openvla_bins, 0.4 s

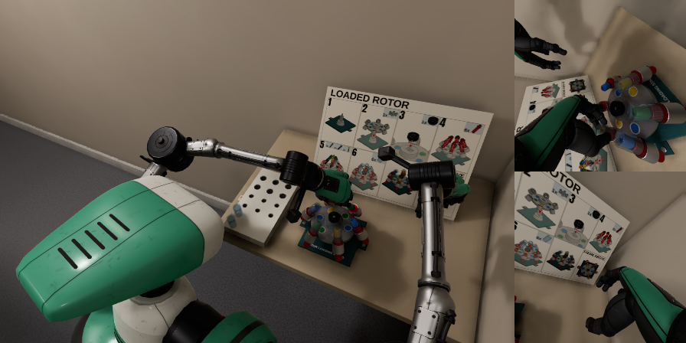R 398 74 762, 13 67 73, 76 -54 36, 59, tips 15 10 124, 24 83 126, 6 84 125, -10 40 66, -21 39 59. L 203 74 896, 12 24 96, -97 -19 17, 14, tips 19 -31 124, 23 -61 126, 6 -60 124, -10 -43 56, -22 -42 51. Base. Camera 806, -12 -67 -73

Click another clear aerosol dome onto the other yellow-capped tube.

128 128 128 128 128 128 156 128 128 128 128 128 128 128 128 128 128 128 128 128 128 128 127 125 113 128 128 128 40 125 166 149 131 106 138 130 110 138 128 128 128 128 128 128 128 128 128
